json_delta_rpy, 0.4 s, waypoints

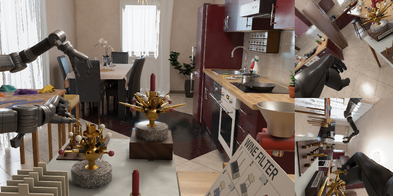R 417 -221 1104, 82 39 -42, -22 89 40, 0, tips 15 36 125, 16 57 126, 7 45 64, -10 42 57, -22 42 51. L 489 333 1184, 9 -2 -100, -98 18 -9, 26, tips 15 -26 125, 21 -67 125, 4 -67 125, -12 -67 122, -28 -70 109. Base. Camera 397 -1275 1391, 26 94 -20, 96 -26 2

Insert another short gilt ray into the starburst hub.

{"right": {"position": {"x": -19.4, "y": -45.4, "z": 1.5}, "rotation": {"roll": -14.1, "pitch": -3.8, "yaw": -4.3}, "thumb": {"thumb_x": 0.4, "thumb_y": 9.6, "thumb_z": -2.9}, "index": {"index_x": 1.8, "index_y": -9.0, "index_z": -3.1}, "middle": {"middle_x": -0.1, "middle_y": -0.1, "middle_z": -0.2}, "ring": {"ring_x": -0.1, "ring_y": -0.6, "ring_z": 0.4}, "little": {"little_x": 0.3, "little_y": 0.0, "little_z": -0.2}}, "left": {"position": {"x": -0.2, "y": -0.1, "z": 0.0}, "thumb": {"thumb_x": 0.0, "thumb_y": -0.1, "thumb_z": 0.0}, "index": {"index_x": 0.0, "index_y": 0.1, "index_z": -0.7}, "middle": {"middle_x": -0.7, "middle_y": 0.0, "middle_z": 0.5}, "ring": {"ring_x": 0.0, "ring_y": 0.1, "ring_z": 0.0}, "little": {"little_x": 0.1, "little_y": 0.1, "little_z": 0.0}}, "base": {"forward": 0.0, "left": 0.1, "turn_left": 0.0}}
